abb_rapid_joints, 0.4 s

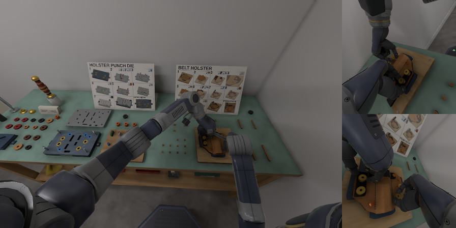R joints 72 6 -76 116 -15 -87 34, 434 -257 48, 0 0 -100, 85 -53 0, 4, tips 17 35 124, 16 63 125, 6 44 70, -10 41 62, -21 40 56. L joints -18 61 -40 37 70 -81 -77, 489 -155 51, 0 1 -100, 42 91 1, 11, tips 15 -29 125, 15 -66 125, 6 -44 75, -10 -40 66, -21 -39 59. Torso joints 601. Base. Head 3 48. Camera 113 3 641, 67 4 -75, 5 -100 0
T_ROB_R: MoveAbsJ [72.1,6.3,-75.8,115.5,-15.2,-86.6,34.0], vmax, fine, tool0;
T_ROB_R: g_MoveTo 3.5;
T_ROB_R: Set_thumb [17.0,34.6,123.8];
T_ROB_R: Set_index [15.7,62.8,124.8];
T_ROB_R: Set_middle [6.4,43.5,69.8];
T_ROB_R: Set_ring [-9.5,40.6,61.9];
T_ROB_R: Set_little [-21.2,39.9,55.6];
T_ROB_L: MoveAbsJ [-17.8,60.8,-40.2,36.6,69.9,-81.1,-77.3], vmax, fine, tool0;
T_ROB_L: g_MoveTo 11.1;
T_ROB_L: Set_thumb [14.7,-28.7,124.6];
T_ROB_L: Set_index [15.4,-65.8,125.3];
T_ROB_L: Set_middle [5.8,-43.9,74.9];
T_ROB_L: Set_ring [-9.8,-40.1,66.5];
T_ROB_L: Set_little [-21.1,-39.0,59.2];
Set_torso [601.1];
Set_base [0.0,0.0,0.0];
Set_head [3.0,48.0];

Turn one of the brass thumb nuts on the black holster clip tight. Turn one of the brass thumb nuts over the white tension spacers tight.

T_ROB_R: MoveAbsJ [86.5,6.1,-74.3,115.4,13.1,-80.4,-9.2], vmax, fine, tool0;
T_ROB_R: g_MoveTo 5.7;
T_ROB_R: Set_thumb [15.7,32.3,124.2];
T_ROB_R: Set_index [15.1,64.5,125.1];
T_ROB_R: Set_middle [6.4,43.6,71.5];
T_ROB_R: Set_ring [-9.5,40.7,63.9];
T_ROB_R: Set_little [-21.1,39.5,56.8];
T_ROB_L: MoveAbsJ [-11.5,48.8,-41.3,60.6,52.0,-70.0,-37.7], vmax, fine, tool0;
T_ROB_L: g_MoveTo 11.5;
T_ROB_L: Set_thumb [14.8,-28.6,124.6];
T_ROB_L: Set_index [14.8,-66.1,125.2];
T_ROB_L: Set_middle [5.7,-43.7,74.8];
T_ROB_L: Set_ring [-10.0,-40.2,65.9];
T_ROB_L: Set_little [-21.2,-38.9,58.4];
Set_base [-0.1,-0.1,0.0];
Set_head [3.1,48.0];
